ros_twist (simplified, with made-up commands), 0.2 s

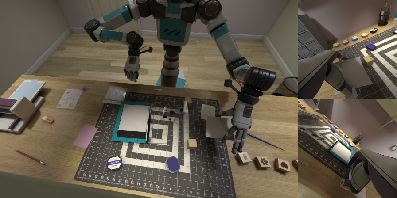R 483 -99 834, 22 5 -97, 95 20 23, 6, tips 17 30 104, 18 66 105, 7 36 86, -9 31 78, -19 32 71. L 641 356 869, 5 -32 -95, -96 -27 4, 93, tips 15 4 122, 22 -106 118, 4 -149 98, -17 -142 92, -25 -53 106. Camera 970 178 1403, -55 -23 -80, -34 94 -3

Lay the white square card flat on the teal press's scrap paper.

right_twist: {linear: {x: -0.002, y: -0.002, z: 0.000}, angular: {x: 0.00, y: 0.00, z: 0.00}}
right_gripper: {position: 0.006}
right_thumb: {thumb_x: 0.000, thumb_y: 0.000, thumb_z: 0.000}
right_index: {index_x: 0.000, index_y: 0.000, index_z: 0.000}
right_middle: {middle_x: 0.000, middle_y: 0.000, middle_z: 0.000}
right_ring: {ring_x: 0.000, ring_y: 0.000, ring_z: 0.000}
right_little: {little_x: 0.000, little_y: 0.000, little_z: 0.000}
left_twist: {linear: {x: 0.016, y: -0.174, z: 0.041}, angular: {x: 0.00, y: 0.00, z: 0.09}}
left_gripper: {position: 0.093}
left_thumb: {thumb_x: 0.000, thumb_y: 0.000, thumb_z: 0.000}
left_index: {index_x: 0.000, index_y: 0.000, index_z: 0.000}
left_middle: {middle_x: 0.000, middle_y: 0.000, middle_z: 0.000}
left_ring: {ring_x: 0.000, ring_y: 0.000, ring_z: 0.000}
left_little: {little_x: 0.000, little_y: 0.000, little_z: 0.000}
